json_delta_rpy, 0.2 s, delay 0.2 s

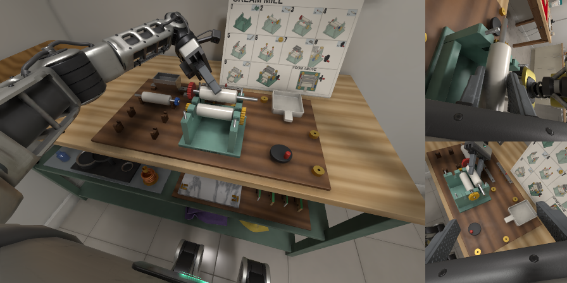R 420 -174 1146, 40 64 -66, 91 -31 26, 110. L 487 100 922, -54 -70 -47, -67 0 75, 33. Base. Head 14 50. Camera 115 19 1168, 62 16 -77, 24 -97 0

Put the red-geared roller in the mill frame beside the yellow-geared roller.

{"left": {"position": {"x": 0.0, "y": 0.0, "z": -9.9}, "grip": 0.00}}
